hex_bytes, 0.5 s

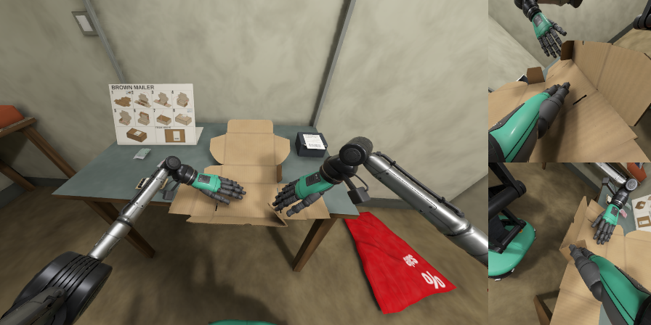R 197 430 274, 30 95 -7, -93 31 20, 30, tips 56 104 74, 26 143 98, 5 153 102, -18 145 97, -40 123 85. L -105 531 379, 20 98 1, -98 20 2, 30, tips 55 -104 75, 27 -143 97, 4 -154 101, -17 -144 98, -39 -121 88. Base. Camera 1299, 0 66 75, 100 1 0

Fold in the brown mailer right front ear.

86890F82F92D771694AF38008008007FF8097F4800800800800800800800800800800800800800800800D738008008008017EA7EF80081080B7F97F17F98057F87F9800800800
